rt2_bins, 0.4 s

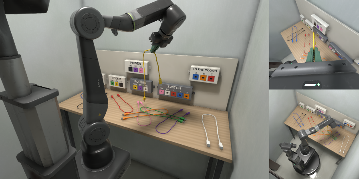R 469 -120 423, 40 59 -70, 82 -57 0, 4. Base. Camera -345 -433 555, 81 43 -39, 46 -89 -2

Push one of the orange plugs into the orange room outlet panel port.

0 128 128 128 128 128 128 255 128 128 128
